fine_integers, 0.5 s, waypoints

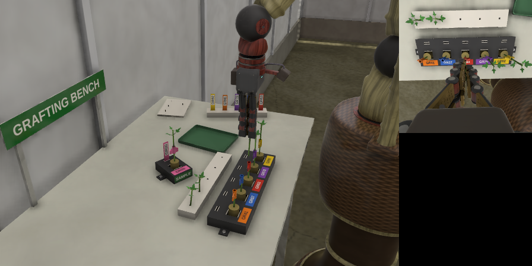R 256 451 196, 0 0 -100, 32 -95 0, 1. Base. Camera -208 1210 669, 56 -68 -48, -77 -63 -1
25644,45083,19640,-30985,-5059,52,93,0,0,0

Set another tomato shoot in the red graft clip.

25517,45237,17040,-30896,-6505,213,60,23,-21,-2
